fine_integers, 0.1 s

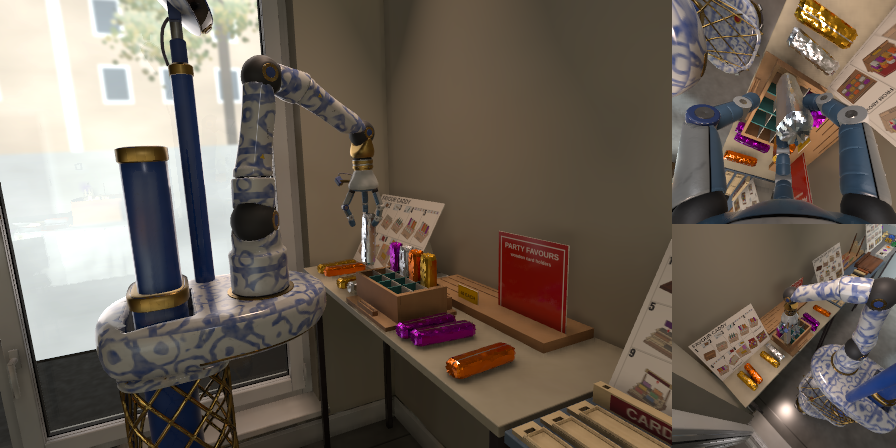R 401 110 247, 0 1 -100, 100 0 0, 54, tips 0 -39 147, 29 16 148, -28 15 148. Base. Camera -108 -944 449, 36 92 -18, 93 -38 -5
40099,10997,24702,-22124,-22219,-173,5370,0,-3913,14684,2939,1577,14825,-2848,1474,14785,0,0,0

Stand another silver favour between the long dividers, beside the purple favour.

40366,9073,24980,-22162,-22241,-77,3874,0,-3925,14680,2401,1498,14723,-2354,1428,14679,3,24,-1
